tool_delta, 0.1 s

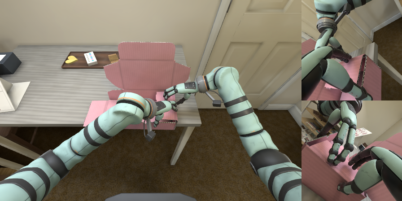R 89 452 351, -42 91 2, -91 -42 4, 44, tips 13 11 105, 18 68 105, 4 67 106. L 56 456 276, 16 98 12, -78 20 -59, 81, tips 13 11 103, 17 -90 104, 4 -90 106. Base. Head 0 43. Camera 1334, 0 79 61, 100 0 0

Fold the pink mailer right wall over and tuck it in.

R501498517502500501501t500500500i500500500m500500500 L499501506497500500492t500500501i500500500m501511502 B500500500
